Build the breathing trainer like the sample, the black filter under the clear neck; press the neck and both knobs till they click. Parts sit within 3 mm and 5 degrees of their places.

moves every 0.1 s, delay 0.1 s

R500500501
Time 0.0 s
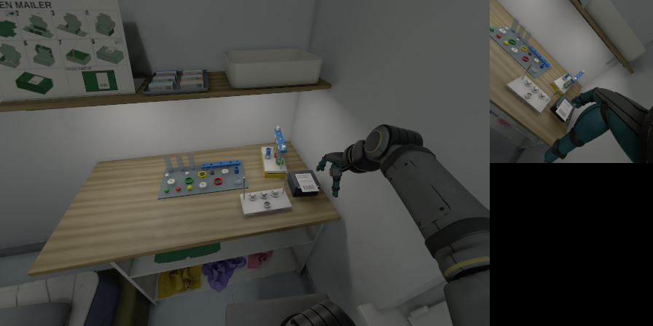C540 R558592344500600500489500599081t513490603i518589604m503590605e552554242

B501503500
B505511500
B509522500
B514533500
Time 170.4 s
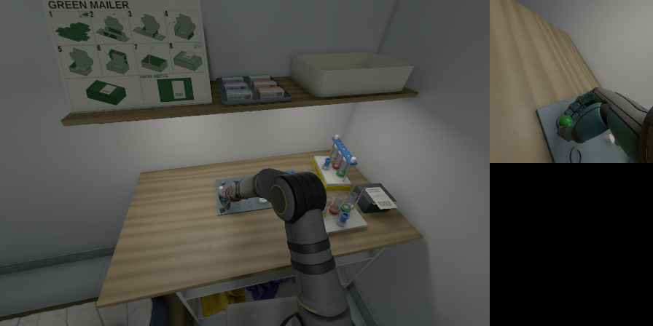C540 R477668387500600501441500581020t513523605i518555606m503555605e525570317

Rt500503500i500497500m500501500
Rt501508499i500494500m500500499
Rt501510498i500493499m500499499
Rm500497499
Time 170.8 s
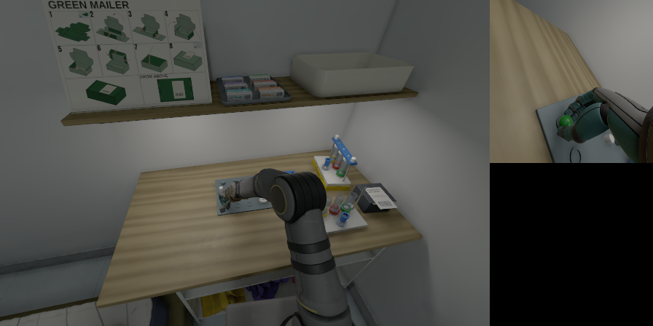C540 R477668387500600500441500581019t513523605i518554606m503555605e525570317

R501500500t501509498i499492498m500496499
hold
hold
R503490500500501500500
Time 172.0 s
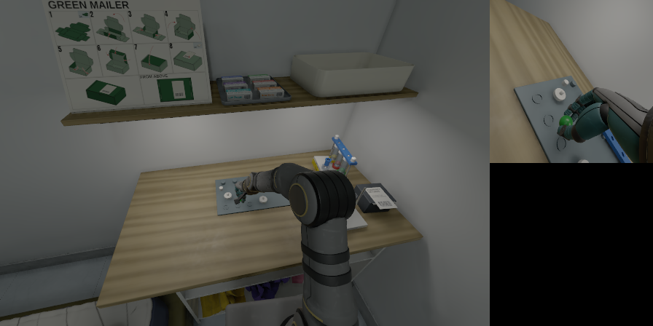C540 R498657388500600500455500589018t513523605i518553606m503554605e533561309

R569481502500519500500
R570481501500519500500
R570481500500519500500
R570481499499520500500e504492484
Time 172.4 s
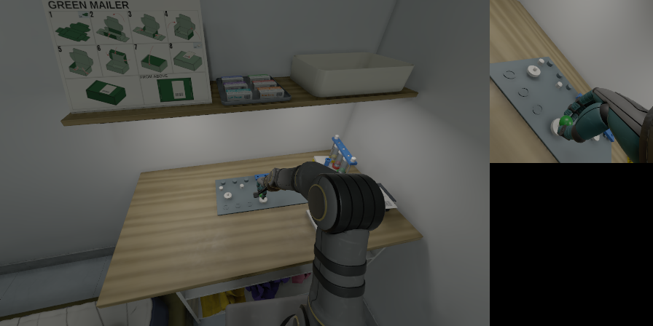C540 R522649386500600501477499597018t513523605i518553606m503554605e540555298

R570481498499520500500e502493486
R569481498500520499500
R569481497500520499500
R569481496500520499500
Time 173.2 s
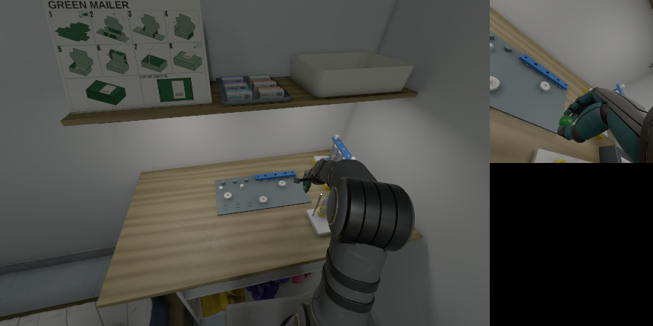C540 R567637384500600500521500598018t513523605i518553606m503554605e543553293

R569481493500518499500
R569481493500517499500t500509497m501498499
R568482492500517499500
R565488492500516500500
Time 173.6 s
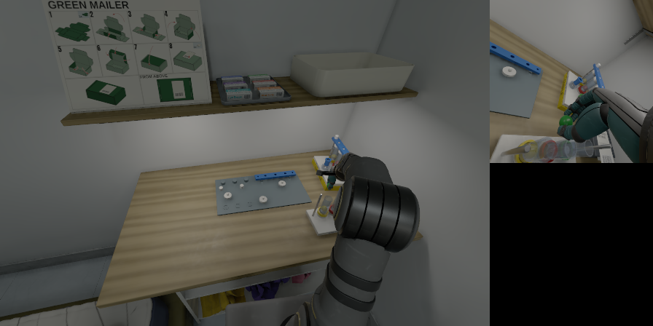C540 R586632382500600500538500592018t513523605i518553606m503554605e545554294

R559495492500514500500
R543507493500511500500
R526516496500508500500
R512518498
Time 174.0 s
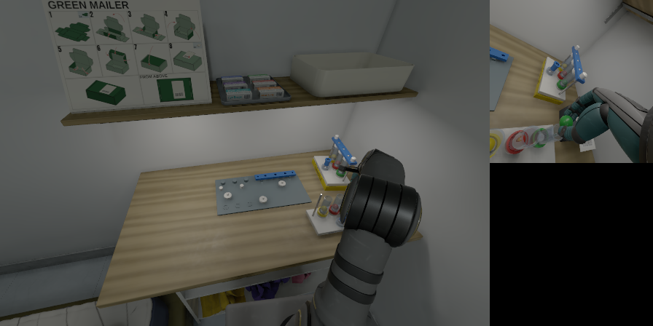C540 R605629380500600500553500585018t512523604i518553606m504554605e550556297

R504516500
R501512500
R500508500500500499500
R500505500
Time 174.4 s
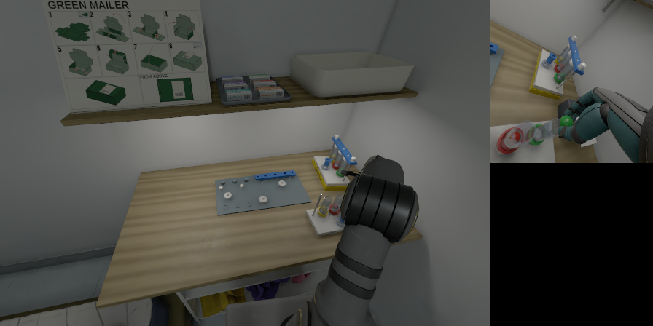C540 R608635379499600500556500583018t512523604i518553606m504554605e551558299

R500503500
hold
Rt502509498
hold
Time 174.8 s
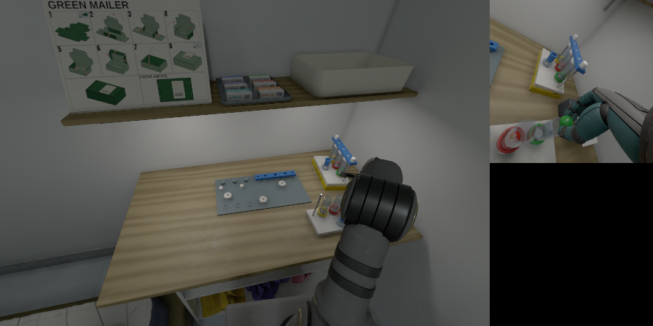C540 R608636379500600500556500583018t512523604i518553606m504554605e551558300

hold
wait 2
R499500501
hold
hold
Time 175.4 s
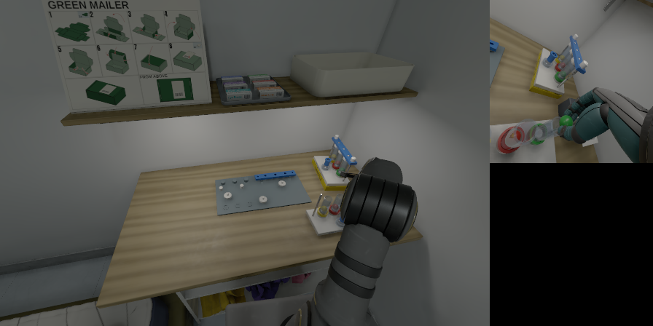C540 R608636379500600500556500583018t513523604i518553606m504554605e551558300

hold
hold
R500503500
R500506499
R500508499
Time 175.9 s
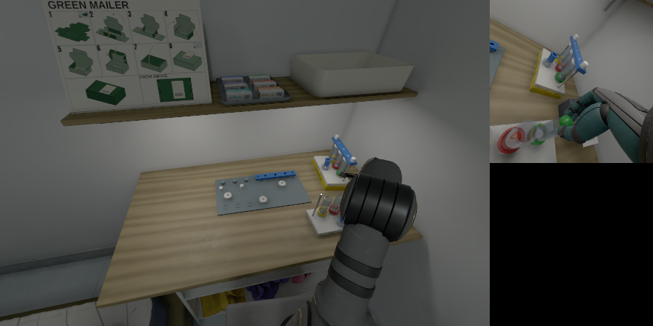C540 R608637379500600500556500583018t513523604i518553606m504554605e551558300

R500507500
R500506501
R500505501
R500504500
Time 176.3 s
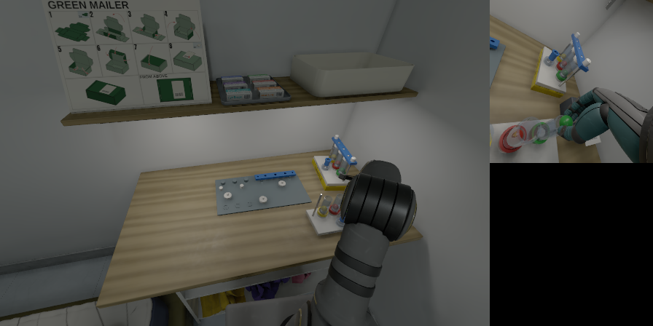C540 R608639379500600500556500583018t513523604i518553606m504554605e552559300

hold
hold
hold
R500500501t501507499i500494498m500499500
R500501501t500502500i500498500
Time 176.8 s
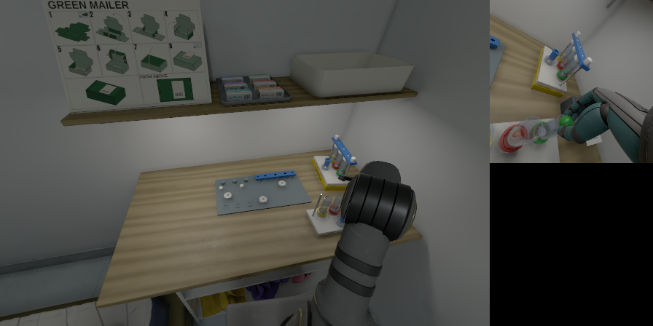C540 R608640379500600500556500583018t513523604i518553606m504554605e552559301

Rt500499500i500501500m500501500
R500499500i500502500
R500492500t500499500i500502500m500503500
R498484501t500498500i500503500m500503500
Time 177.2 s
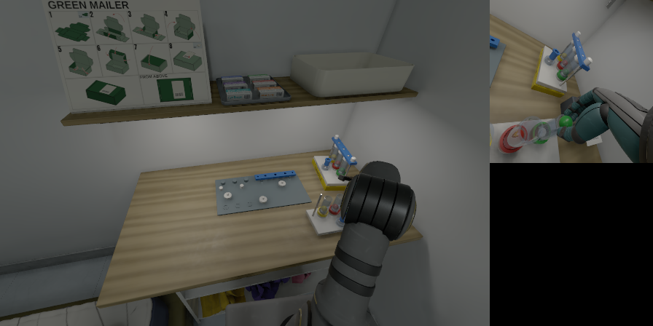C540 R608640379500600500556500583021t512521605i518554606m504555605e552559301

R488484508499497500500t500495500i500507500m500506500
R476490516499495500500t500501500i500501500m500499500
R462502525498491501500t500503500i500499499m500498500
R452512531498489501500
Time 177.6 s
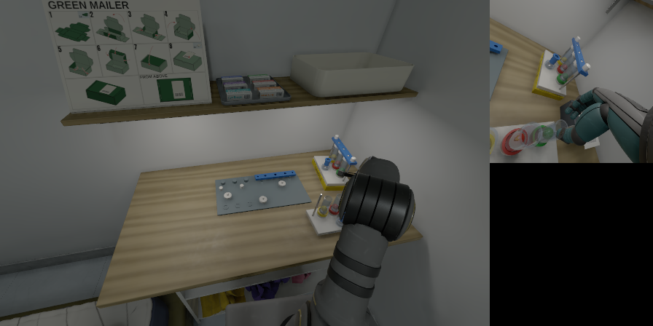C540 R605636381500600499554500584028t512518605i518559606m504559605e550558300

R446518535498487501500
R444521536498486501500i500499500
R444522536498486501500
R444522536498485501500
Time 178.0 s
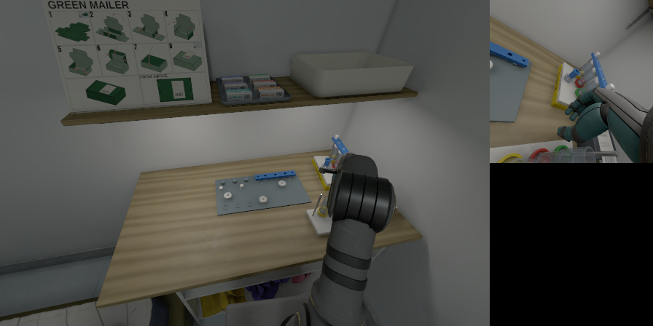C540 R587641392499600497541503591022t512522605i518556605m504556605e546562307

R444522536498485501500
R444522536498485501500
R444522536498485501500
R444522536498486501500
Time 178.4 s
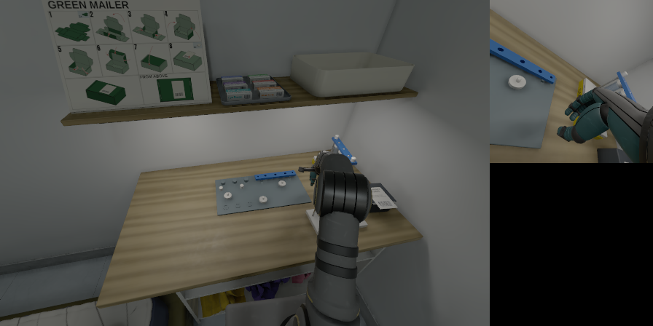C540 R571647402499600494527506596022t512522605i518556605m504556605e544566312

R446521534498487501500
R451519532499489501500
R459516526499491501500
R469513520500494501500
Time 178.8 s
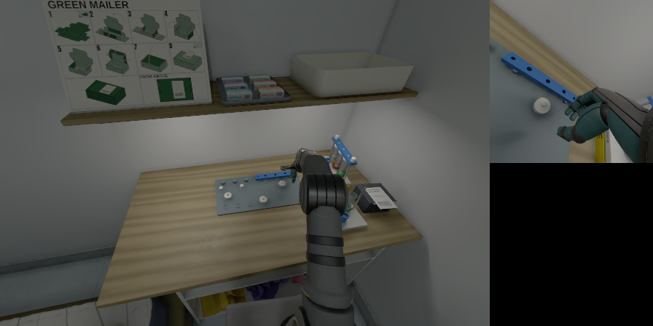C540 R554654413499600491513509599022t512522605i518556605m504556605e540575320

R481511512500496500500
R491509506
R497508502
R500506500
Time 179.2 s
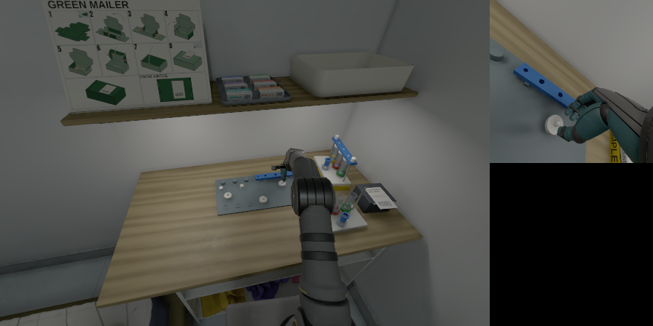C540 R546659418500600491507509599022t512522605i518556605m504556605e538582324

R501505500
R501503500
hold
hold
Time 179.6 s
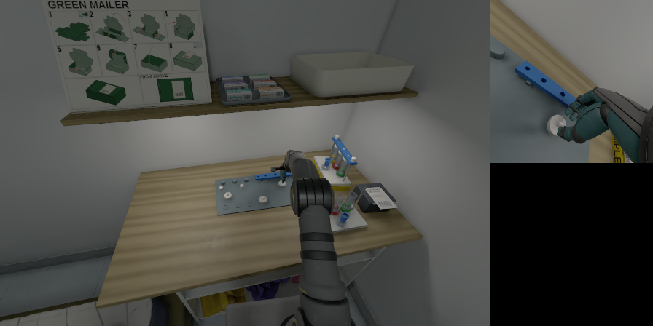C540 R546660419500600491507509599022t512522605i518556605m504556605e538583324

hold
R500505499
R501510499500500501500t500504500i500497500m500497500
R500513499t500506500i500495500m500495500
R501512499t500506500i500495500m500495500
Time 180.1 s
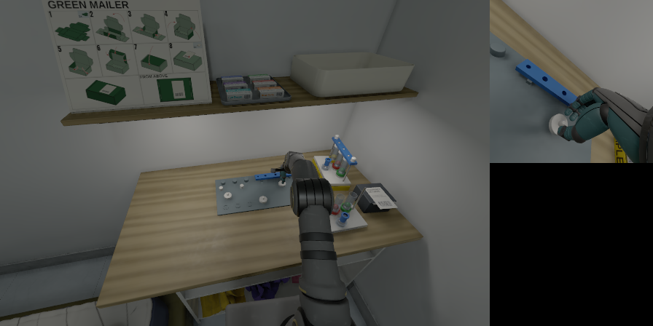C540 R546662418499600491507509599018t512524605i518555605m504555605e538583324

R500508499t500506500i500495500m500495500
R500505499t500506500i500495500m500495500
Rt500505500i500495500m500495500
R500502500t500501500i500496500m500495500
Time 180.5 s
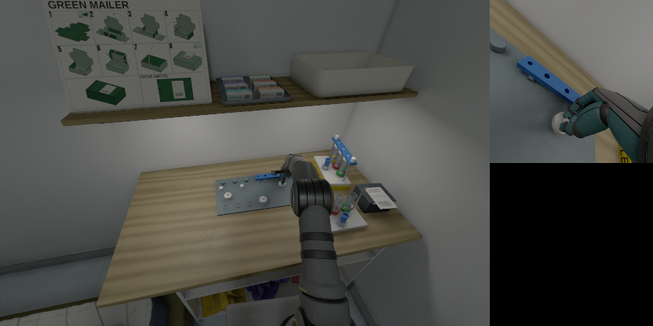C540 R546664418499600492507508599005t512530605i518548606m504547605e538584325

Ri500500499m500495500
Rt501506498i500497499m500500499
Rt501511497i499495499m500500499
Rt501511497i499495499
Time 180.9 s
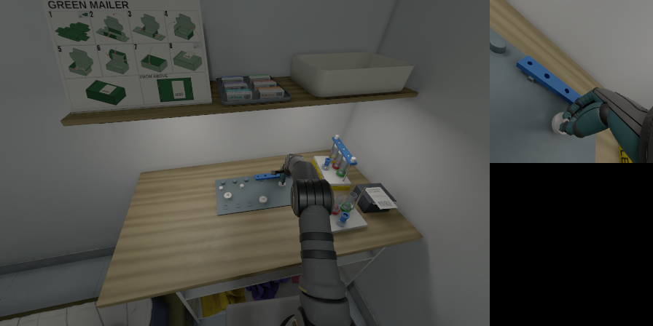C540 R546665419499600492507508599004t512530605i518547605m504545605e538584325

R502498498m500499499
R505491494499501500500i500495498m500498499
R511482486499503500500
R519473476500505500500
